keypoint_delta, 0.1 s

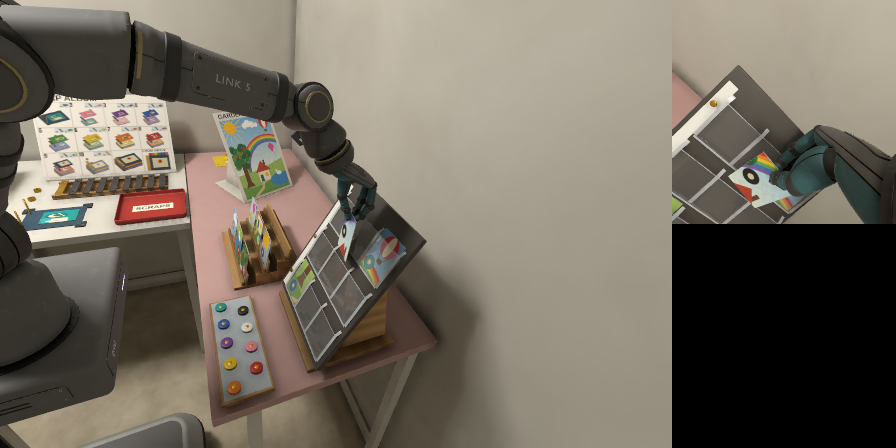R 64 308 495, -1 100 -6, 96 3 29, 0, tips 13 34 104, 17 43 105, 4 42 105. Base. Camera 611, 6 56 83, 99 -11 0

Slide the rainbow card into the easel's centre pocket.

R498511507505501489512500496t501509497i500495498m500496498
